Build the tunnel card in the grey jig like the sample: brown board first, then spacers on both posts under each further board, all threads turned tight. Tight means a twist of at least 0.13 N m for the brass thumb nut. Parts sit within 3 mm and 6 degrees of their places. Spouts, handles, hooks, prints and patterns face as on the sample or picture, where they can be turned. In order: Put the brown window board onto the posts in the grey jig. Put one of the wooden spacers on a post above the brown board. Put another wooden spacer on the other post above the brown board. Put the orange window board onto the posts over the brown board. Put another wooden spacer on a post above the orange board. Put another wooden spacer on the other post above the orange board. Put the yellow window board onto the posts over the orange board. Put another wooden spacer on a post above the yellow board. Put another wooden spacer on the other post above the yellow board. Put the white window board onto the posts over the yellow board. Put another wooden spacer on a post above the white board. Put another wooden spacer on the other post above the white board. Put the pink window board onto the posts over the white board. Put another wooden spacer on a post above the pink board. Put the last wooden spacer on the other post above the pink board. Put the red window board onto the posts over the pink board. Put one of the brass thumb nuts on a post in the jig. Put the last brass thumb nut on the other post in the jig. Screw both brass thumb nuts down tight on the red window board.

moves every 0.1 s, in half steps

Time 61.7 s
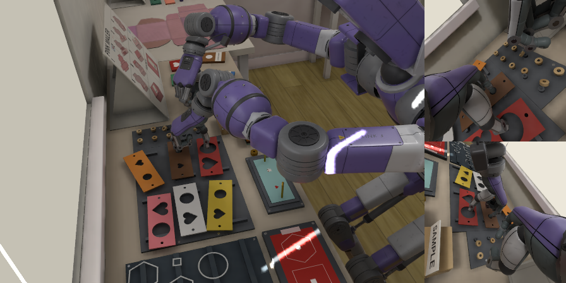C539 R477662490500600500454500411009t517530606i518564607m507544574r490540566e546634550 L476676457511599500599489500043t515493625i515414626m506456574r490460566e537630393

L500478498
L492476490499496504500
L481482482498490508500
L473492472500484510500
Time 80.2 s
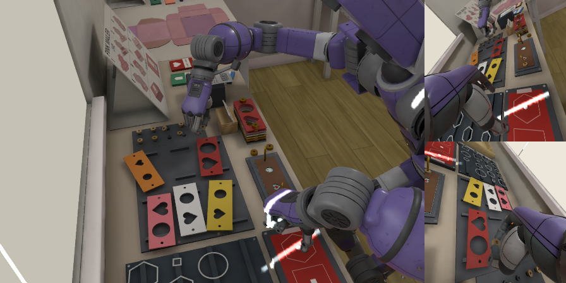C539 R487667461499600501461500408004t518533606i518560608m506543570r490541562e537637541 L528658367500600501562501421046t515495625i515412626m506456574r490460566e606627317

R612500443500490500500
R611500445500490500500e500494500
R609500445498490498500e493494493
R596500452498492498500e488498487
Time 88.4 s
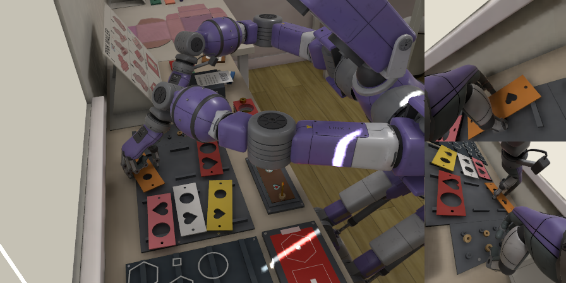C539 R466674489500600500445500417009t517530606i518564608m506543574r490540566e538637551 L443678439500600500587501549037t515491625i515420626m506456574r490460565e523628401

L500492500i500503500m500500497r500499498
L504484499500502498500r500500498
L520466494500512498500
L539448490500522500500m500500499r500500499
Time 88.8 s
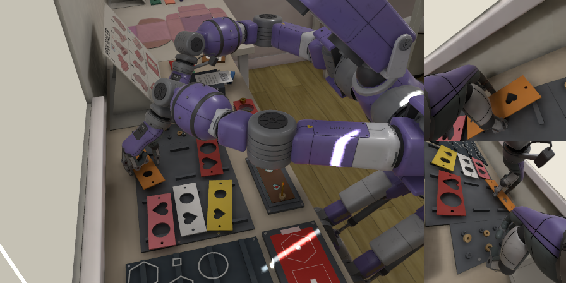C539 R466674489500600500445500417009t517530606i518564608m506543574r490540566e538637551 L445674439500600500589500545037t515490625i515420626m506456570r490459562e523626398

L565444481500536500500
L584448476500548500500
L600464471502554500500e526478371
L613480468500562498500e539488367
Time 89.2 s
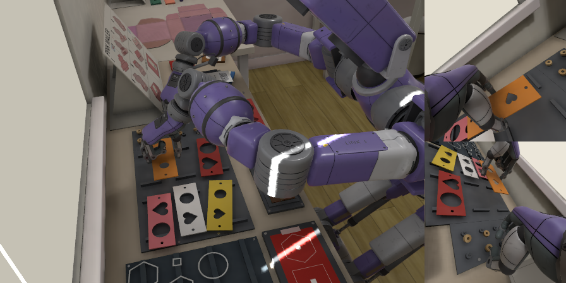C539 R466674489500600500445500417009t517530606i518564608m506543574r490540566e538637551 L462664434499600500599501514037t515490625i515420626m506456569r490459561e526620372

L619494467500566498500e548500377
L619498469500566498500
L617500469501566496500
L612500470501566496500
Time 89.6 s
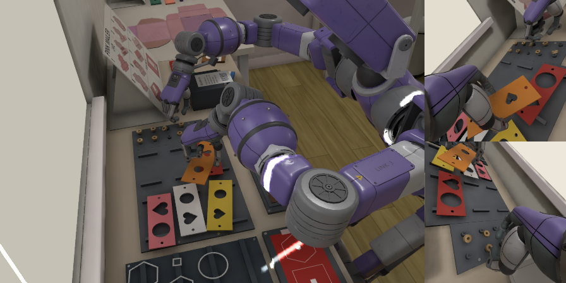C539 R467674489500600500445500417009t517530606i518564608m506543574r490540566e538637551 L488663427499600500594501466037t515490625i515420626m506456569r490459561e537621347

L602502472500566498500e560514427
L582502478500566498500e552512443
L551500488500566498500e536514463
L526500493500566498500e518514483
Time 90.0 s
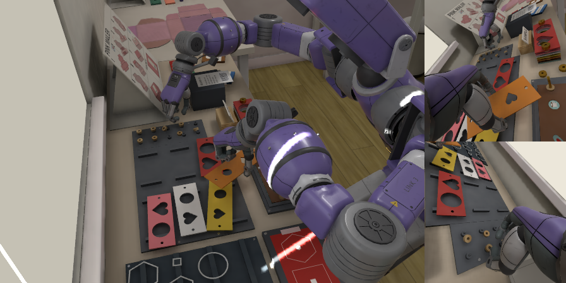C539 R467674489500600500445500417009t517530606i518564608m506543574r490540566e538637551 L505663423499600500571501429037t515490625i515420626m506456569r490459561e548624334

L509500498500564498500
L502500500500566498500
L500502500500564500500
L500502500500566500500
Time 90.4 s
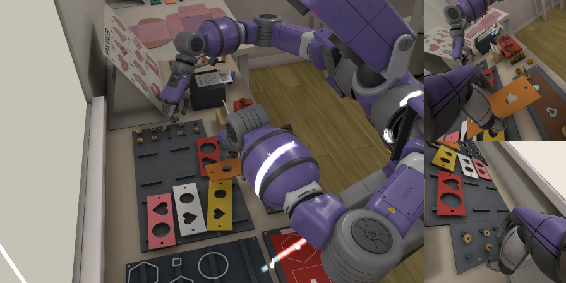C539 R466674489500600500445500417009t517530606i518564608m506543574r490540566e538637551 L507663422500600500529500404037t515490625i515420626m506456569r490459561e547629335

L500500500500564500500
L500500500500564500500
L500500500500566500500e465506540
L500500500500566500500
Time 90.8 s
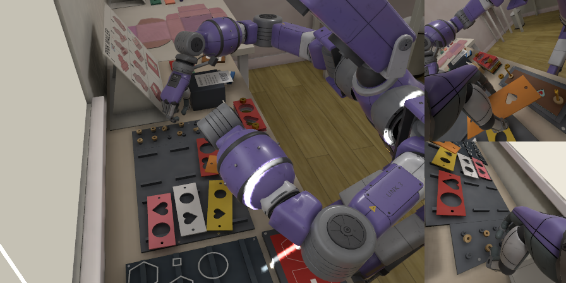C539 R466674489500600500445500417009t517530606i518564608m506543574r490540566e538637551 L507663422500600501474501403037t515490625i515420626m506456569r490459561e540632342

L500500500500564502500
L500500500500564502500
L500502500498566500500e467496552
L500502500498564500500
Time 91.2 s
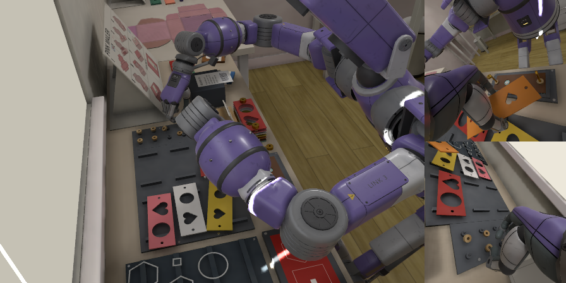C539 R466674489500600500445500417009t517530606i518564608m506543574r490540566e538637551 L507663422500600500431501428037t515490625i515420626m506456569r490459561e533633353

L500500500500562502500
L500500500500564502500e478474547
L500500502500556500500e484454538
L500498500500544500500e490454529
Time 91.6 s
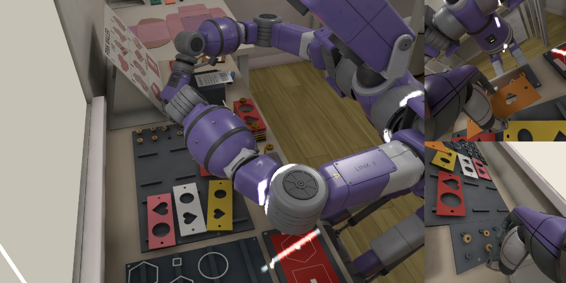C539 R466674489500600500445500417009t517530606i518564608m506543574r490540566e538637551 L507663422500600501406501466037t515490625i515420626m506456569r490459561e528627363

L500500500498530502500e496468518
L500500500498514502500
L500500500500506500500e499490504
hold
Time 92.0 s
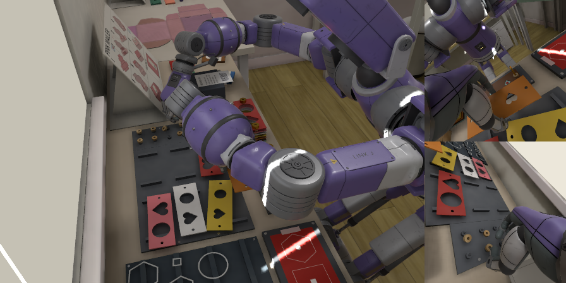C539 R466674489500600500445500417009t517530606i518564608m506543574r490540566e538637551 L507663422500600500402500480037t515490625i515420626m506456569r490459561e527623365

L500500500
hold
hold
R498500500 B499500500
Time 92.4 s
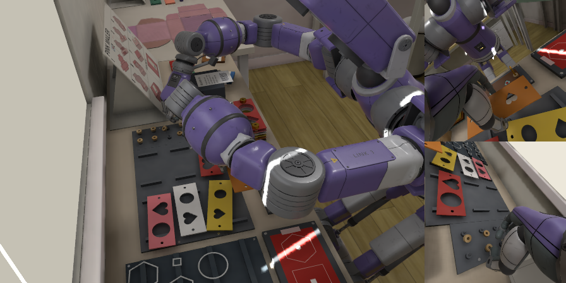C539 R466674489500600500445500417009t517530606i518564608m506543574r490540566e538637551 L507663422500600500402500480037t515490625i515420626m506456569r490459561e527622365

R492500498 B496500500
R486500497 B493500500
R482498496 B491500500
R478500496 B489500500
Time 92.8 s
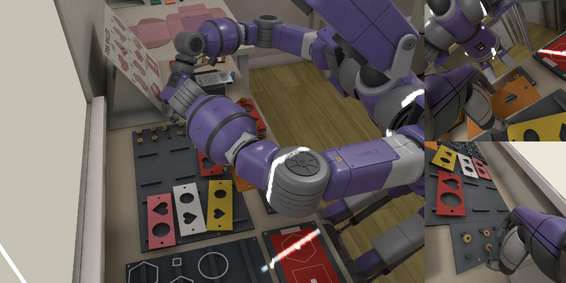C539 R466674489500600500445500417009t517530606i518564608m506543574r490540566e538637550 L510663423500600500402500480037t515490625i515420626m506456569r490459561e530622366

R475500495 B487500500
R475500495 B486500500
R475500495 B486500500
R473500494 B486500500
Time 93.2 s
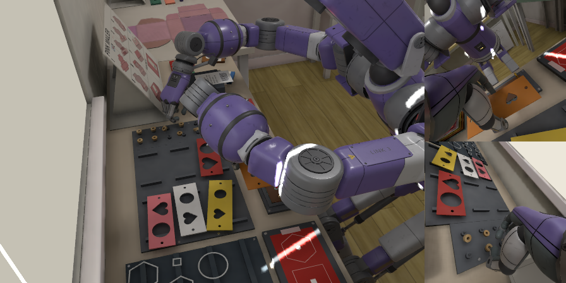C539 R466674489500600500445500417009t517530606i518564608m506543574r490540566e540638548 L516663424500600500402500480037t515490625i515420626m506456569r490459561e536622367

R473500494 B487500500
R475500495 B488500500
R480500496 B489500500
R484500497 B492500500
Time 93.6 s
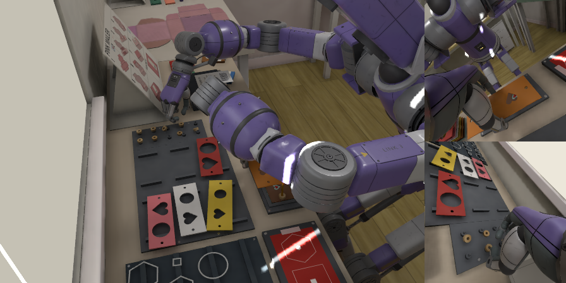C539 R467674489500600500445500417009t517530606i518564608m506543574r490540566e541639545 L521663425500600500402500480037t515490625i515420626m506456569r490459561e541622368

R488500498 B495500500
B497500500
hold
hold
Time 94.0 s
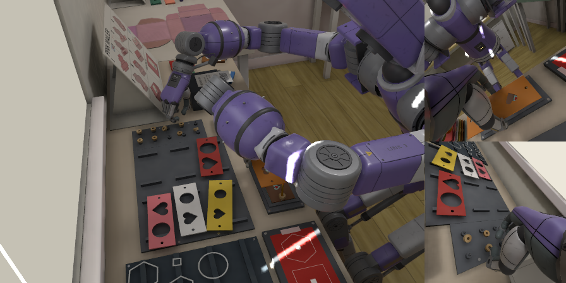C539 R467674489500600500445500417009t517530606i518564608m506543574r490540566e541639545 L523663425500600500402500480037t515490625i515420626m506456569r490459561e543622369

hold
L500500500
R498502500 L504500501
R496506499 L510500502
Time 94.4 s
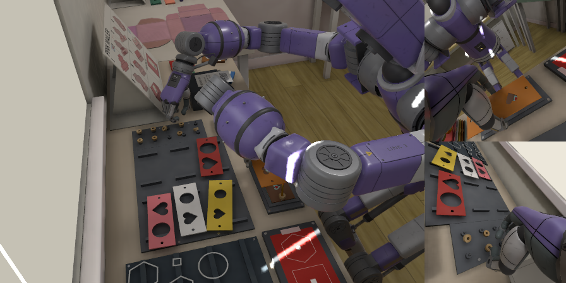C539 R466674489500600500445500417009t517530606i518564608m506543574r490540566e541639544 L523663425500600500402500480037t515490625i515420626m506456569r490459561e543622368

R496516499 L518500504498500500500
R498526500 L525500505496500499500
R500528500 L523500507496500499500
R500528500 L519502506496500499500
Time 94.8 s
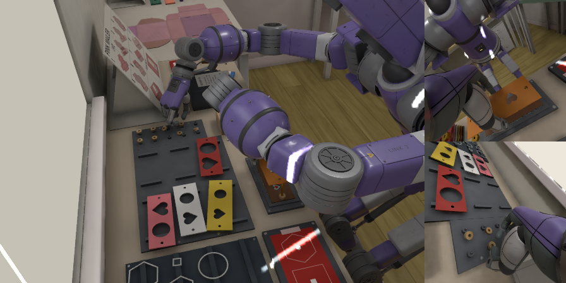C539 R466679489500600500445500417009t517530606i518564608m506543574r490540566e541641544 L527663426500600498402500480037t515490625i515420626m506456569r490459561e543622367

R500520500 L512508502
R500510500t500502501i500497500 L504512501
R500504500t500505500i500495500 L500514500
Ri500495500 L500514500
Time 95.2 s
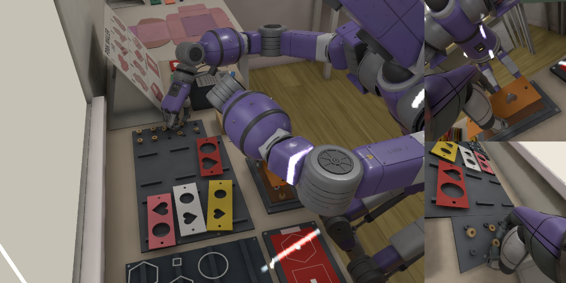C539 R466682489500600500445500417006t517532607i518562608m506543574r490540566e542642544 L529665427500600497402500480037t515490625i515420626m506456569r490459561e543624367

R500502500t500499500i501495500 L500510500
Rt500499499i500499499 L500506500
Rt500500499i500498498m500500498r500500498 Lt501496500
Rt500503499i500498499m500500497r500500497
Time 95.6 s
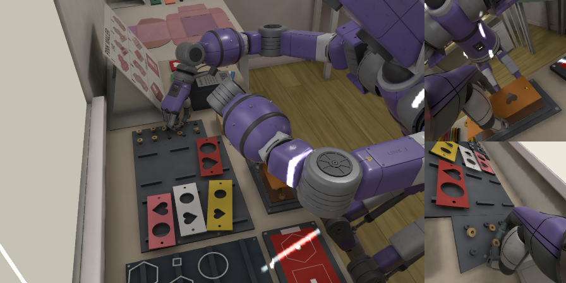C539 R466682489500600500445500417005t517531606i518560608m506543574r490540566e542642544 L529667427501600497402500480037t515490625i515420626m506456569r490459561e543625367

hold
Rm500500497r500501498
Rr500501498 L498502500
R500494500 L498506500
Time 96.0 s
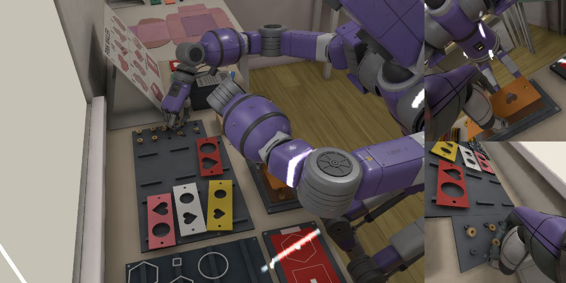C539 R466682489500600500445500417004t517533606i518560608m506543570r490541562e542642544 L529667427500600497402500480037t515490625i515420626m506456569r490459561e543625367

R500484500 L500514500
R503462496 L500528500e500508498
R508444489500498500500 L500538500t500497500e500512498
R522434472500490500500 L500534500t500499500i500501500
